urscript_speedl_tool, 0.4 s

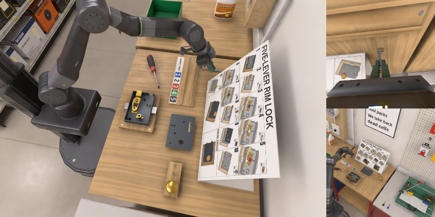R 206 726 597, 51 86 -11, 20 0 98, 6. Base. Camera 1672, -3 88 47, 100 4 0

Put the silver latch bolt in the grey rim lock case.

speedl(in_tool([0.049, -0.003, -0.063, 0.00, 0.00, 0.00]), a=5)
rq_move(254)
set_base([0.000, 0.000, 0.000])
